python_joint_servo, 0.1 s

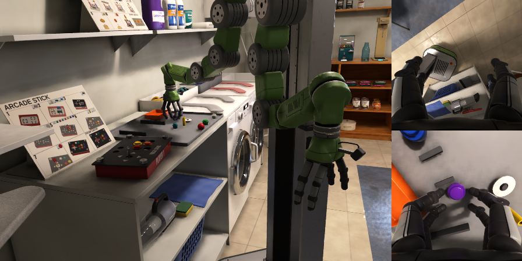R joints 71 12 39 42 142 114 -51, 246 -667 26, 0 0 -100, -54 84 0, 44, tips 18 -30 146, 18 30 147, -18 31 147, -18 -30 147. L joints 89 -25 22 121 105 165 -141, 85 438 76, 0 0 -100, 92 39 0, 126, tips 18 74 147, 18 -74 147, -18 -74 147, -18 74 147. Torso joints 810. Base. Camera 568 1068 477, -24 -93 -29, -96 27 -5
right.servo_j([1.231, 0.215, 0.688, 0.726, 2.480, 1.998, -0.890])
right.gripper.move(0.044)
right.move_thumb(0.018, -0.030, 0.146)
right.move_index(0.018, 0.030, 0.147)
right.move_middle(-0.018, 0.031, 0.147)
right.move_ring(-0.018, -0.030, 0.147)
left.servo_j([1.551, -0.440, 0.387, 2.117, 1.828, 2.880, -2.469])
left.gripper.move(0.126)
left.move_thumb(0.018, 0.074, 0.147)
left.move_index(0.018, -0.074, 0.147)
left.move_middle(-0.018, -0.074, 0.147)
left.move_ring(-0.018, 0.074, 0.147)
torso.move(0.810)
base.move(0.000, 0.000, 0.000)

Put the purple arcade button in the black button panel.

right.servo_j([1.231, 0.214, 0.689, 0.728, 2.480, 1.998, -0.890])
right.gripper.move(0.042)
right.move_thumb(0.018, -0.028, 0.146)
right.move_index(0.018, 0.027, 0.147)
right.move_middle(-0.018, 0.028, 0.147)
right.move_ring(-0.018, -0.027, 0.147)
